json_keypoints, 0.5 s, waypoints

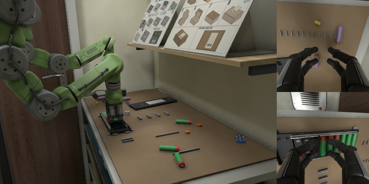R 397 -7 896, 0 25 -97, -1 97 25, 24, tips 19 -20 147, 18 20 146, -18 21 146, -18 -20 147. L 468 344 945, 0 0 -100, -2 100 0, 25, tips 18 21 147, 18 -20 147, -18 -21 147, -18 20 147. Base. Camera 183 -1042 1279, 29 92 -25, 95 -32 -5
{"right": {"points": [396.3, -37.8, 1012.5, 397.0, -28.5, 890.9, 396.5, 13.8, 902.0], "thumb": [18.8, -19.8, 146.6], "index": [18.4, 19.9, 146.2], "middle": [-18.4, 20.9, 146.4], "ring": [-18.4, -20.2, 146.5]}, "left": {"points": [467.5, 344.1, 1064.8, 467.4, 366.9, 944.9, 468.3, 321.9, 944.8], "thumb": [18.3, 20.5, 146.5], "index": [18.4, -20.4, 146.5], "middle": [-18.4, -20.7, 147.0], "ring": [-18.4, 20.0, 146.9]}, "base": [0.0, 0.0, 0.000]}

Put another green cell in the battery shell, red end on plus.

{"right": {"points": [400.8, -60.4, 1039.9, 406.9, -59.5, 918.0, 408.6, -16.1, 926.5], "thumb": [18.9, -19.9, 146.6], "index": [18.4, 20.7, 146.1], "middle": [-18.4, 20.5, 146.9], "ring": [-18.4, -20.1, 146.6]}, "left": {"points": [467.7, 344.4, 1064.7, 467.6, 367.0, 944.7, 468.4, 322.3, 944.7], "thumb": [18.3, 21.1, 147.0], "index": [18.4, -20.1, 146.4], "middle": [-18.4, -20.6, 147.0], "ring": [-18.4, 19.9, 146.9]}, "base": [-0.2, 0.0, 0.000]}
